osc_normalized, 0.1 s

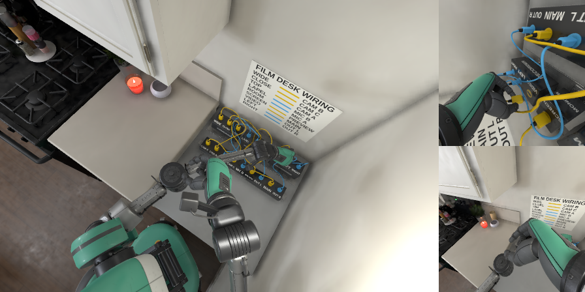R 401 204 506, -38 55 -74, 82 57 0, 10, tips 15 29 124, 15 65 126, 6 43 74, -10 40 66, -22 39 59. L 844 163 110, 68 33 -65, -34 93 11, 5, tips 14 -33 124, 16 -61 126, 7 -45 62, -10 -43 56, -22 -42 51. Base. Camera 353 72 1028, 25 26 -93, 85 -52 8

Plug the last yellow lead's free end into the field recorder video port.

[0.000, 0.000, 0.000, 0.000, 0.000, 0.000, 0.79, 0.000, 0.000, 0.000, 0.000, 0.000, 0.000, 0.000, 0.000, 0.000, 0.000, 0.000, 0.000, 0.000, 0.000, 0.000, -0.024, 0.002, -0.009, -0.074, -0.055, 0.056, 1.00, 0.000, 0.000, 0.000, 0.000, 0.000, 0.000, 0.000, 0.000, 0.000, 0.000, 0.000, 0.000, 0.000, 0.000, 0.000, 0.000, 0.000, 0.000]
